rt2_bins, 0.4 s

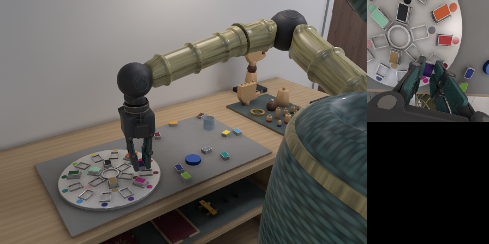R 574 170 77, 0 0 -100, -15 -99 0, 20. Camera -166 452 578, 78 -44 -44, -49 -87 0

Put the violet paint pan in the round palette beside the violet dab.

0 95 171 121 128 128 169 219
